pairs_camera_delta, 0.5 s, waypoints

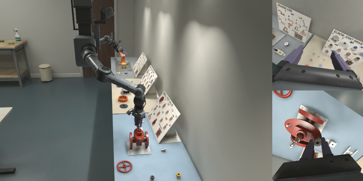R 16 260 1557, -3 91 42, -70 -32 64, 27. L -144 -463 2546, 67 46 59, 45 38 -81, 94. Base. Camera 1856, 3 -91 -42

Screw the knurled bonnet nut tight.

R: position x=+1 y=+0 z=+0 rotation rx=-1.4 ry=+53.9 rz=+24.9 grip=-27 | L: position x=+0 y=+0 z=+0 | base forward=+0 left=+0 turn_left=+0.0
